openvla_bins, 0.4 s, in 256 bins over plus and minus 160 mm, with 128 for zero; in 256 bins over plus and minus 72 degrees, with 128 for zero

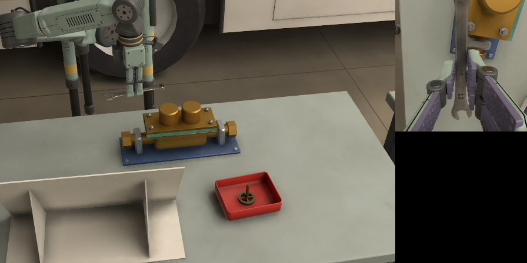R -175 -120 1571, -3 77 64, 34 61 -72, 13. Base. Camera 1130, 3 -76 -65

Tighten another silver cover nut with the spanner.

124 116 153 130 78 85 0 128 128 128
